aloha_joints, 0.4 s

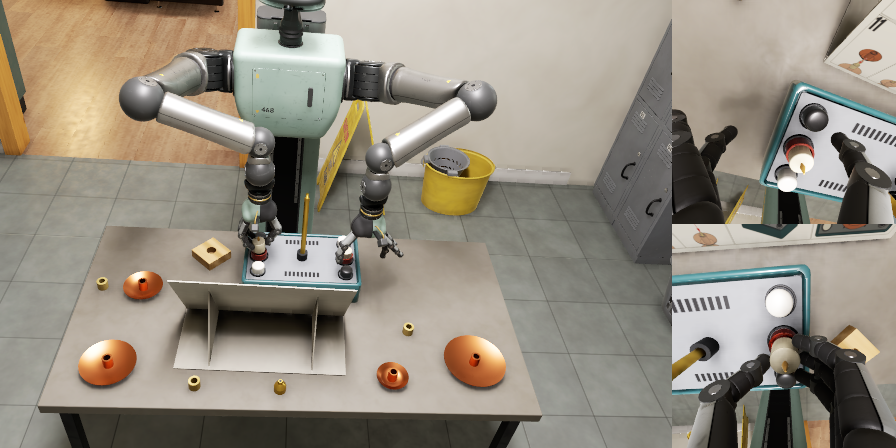R joints 106 20 -111 120 -69 6 -82, 407 -61 131, -1 1 -100, 0 -100 -1, 30, tips 0 -24 145, 23 18 146, 0 24 147, -23 18 146. L joints 115 45 -126 123 -64 3 -91, 448 221 124, 4 -3 -100, 26 -96 4, 109, tips 0 65 145, 23 -102 129, 0 -62 147, -23 -102 129. Torso joints 688. Base. Camera 1627 -4 1245, -76 9 -65, 4 99 9
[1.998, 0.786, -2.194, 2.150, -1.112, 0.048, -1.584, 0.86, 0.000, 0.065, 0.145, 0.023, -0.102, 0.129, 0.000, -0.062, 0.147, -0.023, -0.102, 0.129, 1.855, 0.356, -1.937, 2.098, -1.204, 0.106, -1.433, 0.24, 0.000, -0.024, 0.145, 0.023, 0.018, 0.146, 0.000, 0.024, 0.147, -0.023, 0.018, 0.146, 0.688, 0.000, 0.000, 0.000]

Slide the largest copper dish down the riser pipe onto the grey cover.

[1.901, 1.014, -2.133, 1.930, -1.067, 0.000, -1.300, 0.65, 0.000, 0.054, 0.145, 0.023, -0.103, 0.130, 0.000, -0.044, 0.146, -0.023, -0.103, 0.130, 1.840, 0.352, -1.947, 2.092, -1.197, 0.087, -1.437, 0.12, 0.000, -0.021, 0.144, 0.023, 0.019, 0.146, 0.000, 0.019, 0.145, -0.023, 0.020, 0.146, 0.689, 0.000, 0.000, 0.000]
